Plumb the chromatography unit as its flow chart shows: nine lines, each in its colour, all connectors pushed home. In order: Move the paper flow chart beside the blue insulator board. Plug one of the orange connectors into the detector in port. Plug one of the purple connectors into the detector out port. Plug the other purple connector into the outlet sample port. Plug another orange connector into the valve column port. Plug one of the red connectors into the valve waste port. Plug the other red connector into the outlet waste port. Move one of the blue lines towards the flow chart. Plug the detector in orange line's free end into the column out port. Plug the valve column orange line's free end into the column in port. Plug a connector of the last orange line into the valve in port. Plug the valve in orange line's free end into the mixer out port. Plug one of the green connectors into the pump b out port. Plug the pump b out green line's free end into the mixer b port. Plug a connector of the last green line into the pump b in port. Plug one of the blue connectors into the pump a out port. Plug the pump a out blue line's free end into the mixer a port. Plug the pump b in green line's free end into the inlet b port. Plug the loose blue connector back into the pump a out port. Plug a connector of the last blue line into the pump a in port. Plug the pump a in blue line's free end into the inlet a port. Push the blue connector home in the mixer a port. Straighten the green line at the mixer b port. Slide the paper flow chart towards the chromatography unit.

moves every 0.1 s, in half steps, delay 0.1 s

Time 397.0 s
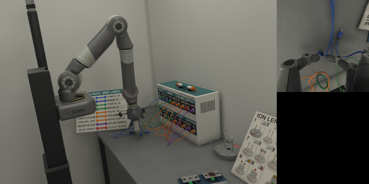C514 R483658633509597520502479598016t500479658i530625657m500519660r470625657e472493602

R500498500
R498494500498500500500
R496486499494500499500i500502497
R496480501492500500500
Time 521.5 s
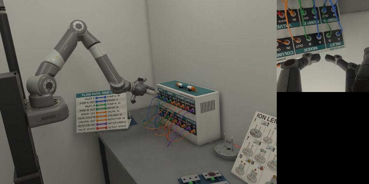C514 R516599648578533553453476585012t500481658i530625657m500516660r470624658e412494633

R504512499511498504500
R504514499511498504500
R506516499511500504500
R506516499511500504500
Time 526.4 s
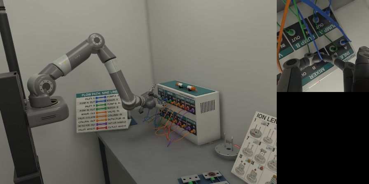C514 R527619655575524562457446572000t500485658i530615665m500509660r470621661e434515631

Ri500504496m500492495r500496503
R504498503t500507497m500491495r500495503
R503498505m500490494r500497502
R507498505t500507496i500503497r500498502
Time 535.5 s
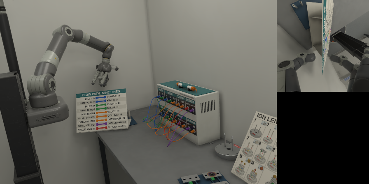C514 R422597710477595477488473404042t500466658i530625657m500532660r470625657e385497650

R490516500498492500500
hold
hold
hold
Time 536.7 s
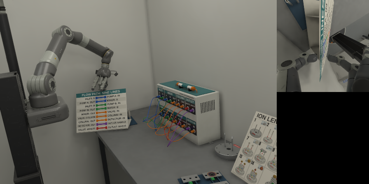C514 R421606706478594475488472405025t500473656i530622659m500521658r470622659e383498651

R494532491t500500502i500503498m500504503r500503498
R495520495
R496512497t500498501m500507503r500502498
hold
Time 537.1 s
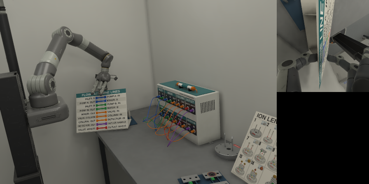C514 R419613704478594475488472405025t500474658i530625657m500523660r470624658e382499652

hold
Rt500506500m500496500
Rm500495500
Rm500495500
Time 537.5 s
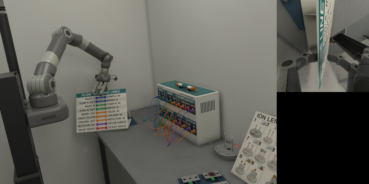C514 R419613704478594475488472405024t500476658i530625657m500523660r470622659e382500652

Rt500504500m500495500
Rm500495500
Rt500503500m500495500
Rt500503500m500495500
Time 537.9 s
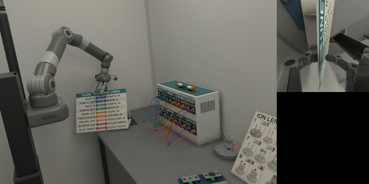C514 R419613704478594475488472405013t500480658i530625657m500516660r470622659e382500652

Rt500504500m500495500
Rt500504500m500495500
Rt500499499m500495500
Rt500500499m500499500
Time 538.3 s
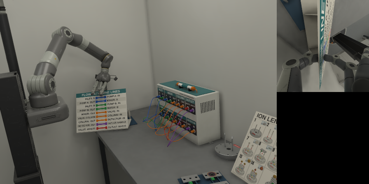C514 R419613704478594475488472405004t500484659i530625657m500511660r470622659e382500652

Rt500504497i500498501m500494496r500501499
Rt500511494i500495504m500486490r500498502
Rt500516490i500493506m500478483r500495504
Rt500516490i500492506m500477483r500492506
Rt500516490i500492506m500476483r500492506
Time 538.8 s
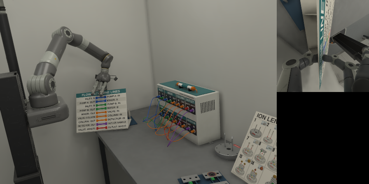C514 R419613704478594475488472405000t500485657i530620661m500508659r470619662e382500652

R500500500i500492506r500495504
Ri500492505r500498501
Ri500492505
Ri500492505r500499500
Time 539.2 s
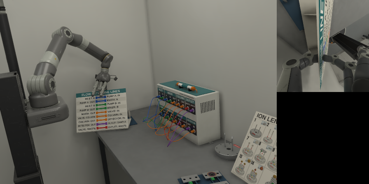C514 R419613704478594475488472405000t500486657i530610668m500508658r470608670e382500653

R499500494504500501500i500492505r500496502
R499496485i500492504r500494503
R497492475506500499500i500495502r500493504
R495488464509500498500i500497501r500494503
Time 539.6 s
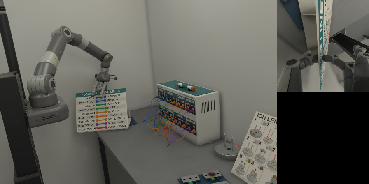C514 R419612703478594475488472405000t500486657i530600674m500508658r470605672e382498651

R491484449511500498500i500496501r500495503
R491480439512500500500
R492474435514500501500t500515491i500498501m500476484r500497501
R492468437513500498500
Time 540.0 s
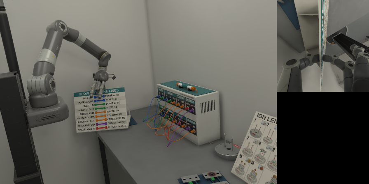C514 R418609693479596482488479403000t500486656i530595676m500508658r470598675e379488643

R495460444511504498500
R497456451506508499500m500477483r500498500
R504460458504512499500
R511466465502518500500
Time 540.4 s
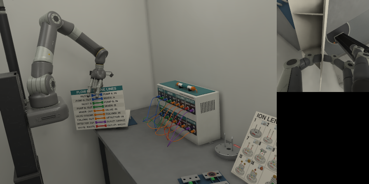C514 R416601680479597490485487402000t500487656i530595676m500507659r470595676e376477628

R515476464500526500500
R519484463500534500500
R522490459500538500500
R527496456498538500500
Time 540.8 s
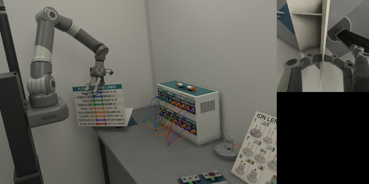C514 R419596672478598496466488407000t500487656i530595676m500507659r470594676e376472619

R529500455498538502500
R530498451500536500500
R531498447500532500500
R531498443500530500500
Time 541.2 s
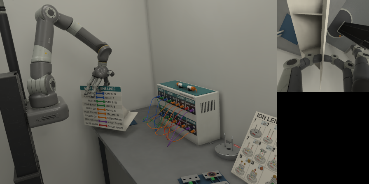C514 R426595662477597502440488421000t500487656i530595676m500507659r470594676e377469613

R534498439500530500500
R532498439500528500500
R535498435500524498500
R535498434498522498500
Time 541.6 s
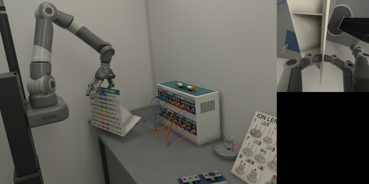C514 R433595649478597507423488437000t500487656i530595676m500507659r470594676e379467607

R535498434498520500500
R536500432500516500500
R538500430500512500500
R539498426498510500500
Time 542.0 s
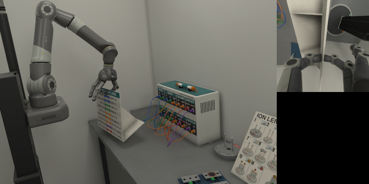C514 R441595635480597511415488449000t500487656i530595676m500507659r470594676e382466602

R539498426498508500500
R538498428500506498500e518504503
R535498434500506498500e519504506
R532498439498506500500t500514492m500476482e522506504
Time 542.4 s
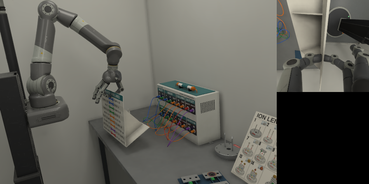C514 R449595618480597512412488455000t500487656i530595676m500507659r470594676e386467602

R526500448498506500500
R522500461
R513498474500502498500
R507498485
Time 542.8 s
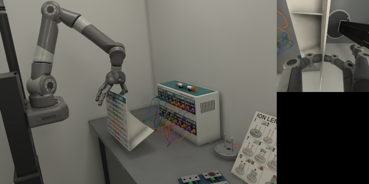C514 R455595607481597512410488458000t500487657i530595676m500507659r470594676e390468603

R503498493
hold
hold
hold
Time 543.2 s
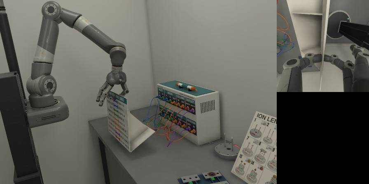C514 R457595605481597513410488459000t500487657i530595676m500507659r470594676e391468603

R500504502
R499512504
R501520506
R501526506
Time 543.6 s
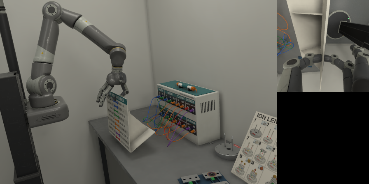C514 R456597605481597512410488459000t500487657i530595676m500507659r470594676e392469604

R503528507
R507524507
R517520509
R526514513500502500500
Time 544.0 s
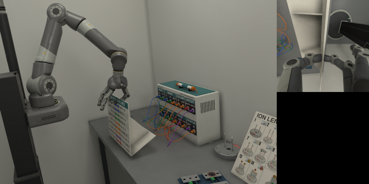C514 R457603607481597512410488459000t500487657i530595676m500507659r470594676e396471608

R537510517500502502500
R547508521499500504500
R553510522497500506500
R557514523497500507500
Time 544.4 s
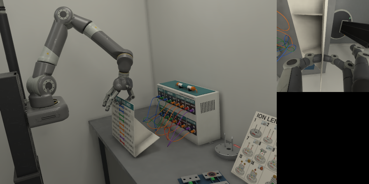C514 R465606610479597512410486459000t500487657i530595676m500507659r470594676e403477614

R560516526496500509500
R562520526497500507500
R562518526497500506500
R560514526
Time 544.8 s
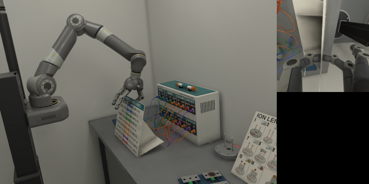C514 R478609616472596508411477460000t500486657i530595676m500507659r470594676e416488621

R558508526500500498500m500475480
R556502525
R551500522
R543500519
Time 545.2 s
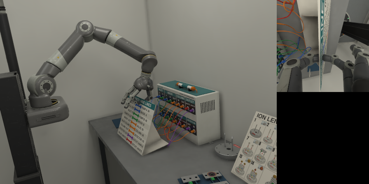C514 R491611622469595507412475460000t500486658i530595676m500508659r470594676e426497623

R532500514
R522500510
R513498507
R506500503
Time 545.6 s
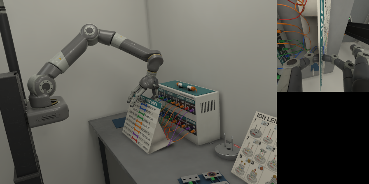C514 R498611625470595507412475460000t500486658i530595676m500508660r470594676e431502623

hold
hold
hold
hold
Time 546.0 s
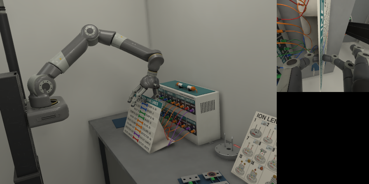C514 R499611625470595507412475460000t500486658i530595676m500508659r470594676e431502623

hold
hold
hold
R498504498500500500500t500508495m500486491
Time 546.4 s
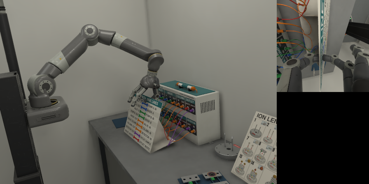C514 R499610626470595507412476460000t500486658i530595676m500508659r470594676e431502623

Rt500500501m500499500
Rt500498500m500501500
Rt500497500m500503500
R498504500t500496499m500504500
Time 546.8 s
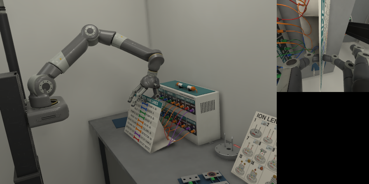C514 R499610625470595507412475460000t500485658i530595676m500508659r470594676e431502623

Ri500502499m500505500r500502499
Rt500497500i500504498m500504500r500504498
hold
R502500502
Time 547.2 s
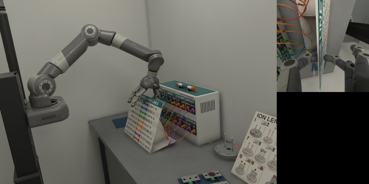C514 R499611625470595507412475460009t500481658i530596676m500513659r470595675e431502623

R509502506500500502500
R515504507
R515508507500500502500
R513508505500500502500
